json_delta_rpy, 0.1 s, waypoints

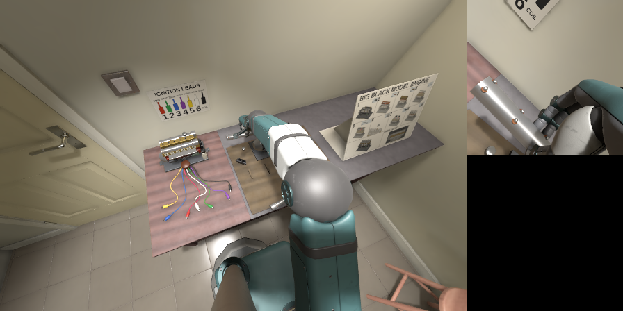R 180 688 1075, 10 0 -99, 6 100 0, 18, tips 15 29 124, 24 63 125, 7 62 125. Base. Head 71 60. Camera -43 236 1708, 17 47 -87, 94 -33 0

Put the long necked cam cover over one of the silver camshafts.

{"arm": {"position": {"x": 3.6, "y": 0.3, "z": 0.4}, "rotation": {"roll": -0.2, "pitch": 0.6, "yaw": -0.6}, "grip": 0.05, "thumb": {"thumb_x": 0.7, "thumb_y": 5.9, "thumb_z": -1.3}, "index": {"index_x": -0.5, "index_y": -2.8, "index_z": -0.8}, "middle": {"middle_x": -0.2, "middle_y": -2.4, "middle_z": -0.7}}, "base": {"forward": 18.0, "left": 0.0, "turn_left": 0.0}, "head": {"pan": -0.2, "tilt": 0.0}}
